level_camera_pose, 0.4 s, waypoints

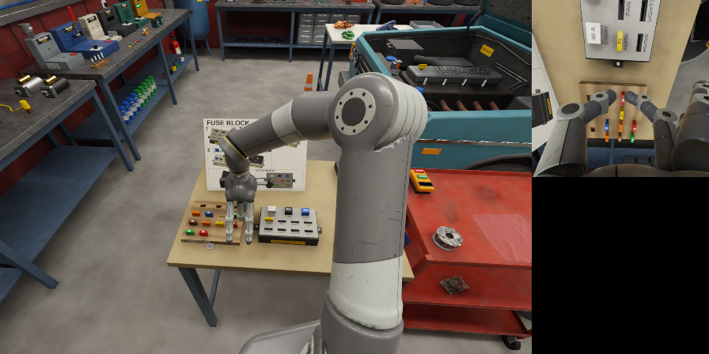R -76 683 533, 1 100 0, -6 0 -100, 13, tips 0 -19 175, 30 119 162, 0 17 177, -30 119 162. Camera 790, 0 70 72, 100 0 0
R481671383501600500494500400013t500500500i500500500m500500500r500500500

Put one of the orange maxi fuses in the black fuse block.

R447675383500600499494499400014i500505495r500504496
